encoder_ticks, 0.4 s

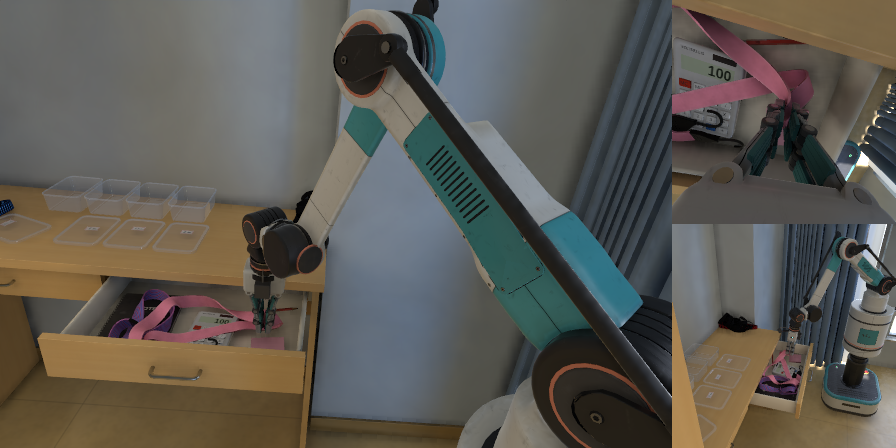R joints 49 56 154 -3 86 40, 433 -492 698, 0 -9 -100, -100 -1 0, 8. Torso joints 60. Camera 325 286 1341, -4 -90 -44, -100 0 9
2611,2691,3802,2012,3024,2505,8,60

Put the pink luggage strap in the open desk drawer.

2614,2696,3811,2012,3024,2501,34,60
